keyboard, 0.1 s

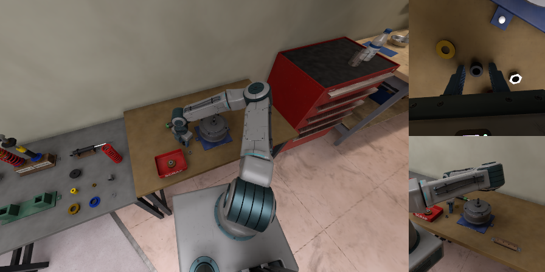R -118 783 489, -1 100 -1, 79 0 -61, 40. Base. Head -12 55. Camera 796, 0 82 57, 100 0 0

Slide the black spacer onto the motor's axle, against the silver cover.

> x39
